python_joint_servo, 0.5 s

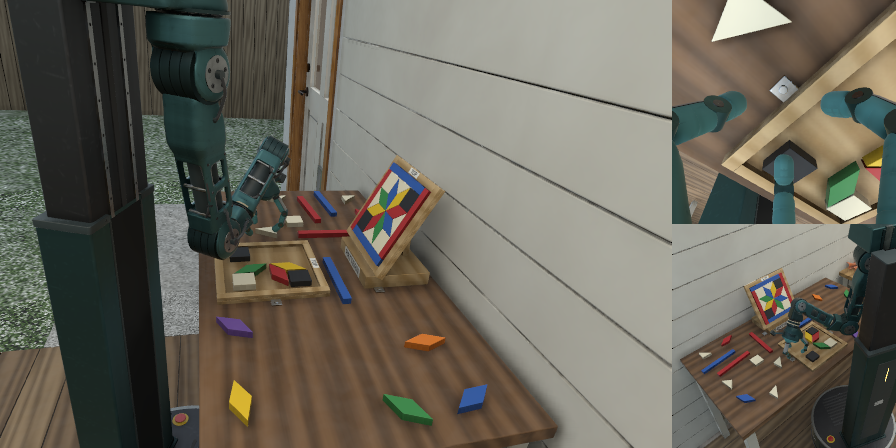R joints -73 3 124 32 -100 140, 119 326 883, 0 -1 -100, 60 -80 0, 67, tips 0 -42 150, 36 21 149, -36 21 149. Torso joints 688. Base. Camera 420 -783 1431, -7 91 -42, 99 12 9
arm.servo_j([-1.277, 0.055, 2.168, 0.553, -1.741, 2.438])
arm.gripper.move(0.067)
arm.move_thumb(0.000, -0.042, 0.150)
arm.move_index(0.036, 0.021, 0.149)
arm.move_middle(-0.036, 0.021, 0.149)
torso.move(0.688)
base.move(0.000, 0.000, 0.000)

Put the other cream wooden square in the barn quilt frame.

arm.servo_j([-1.265, 0.411, 1.599, 0.556, -1.560, 2.306])
arm.move_index(0.035, 0.021, 0.149)
arm.move_middle(-0.036, 0.020, 0.149)
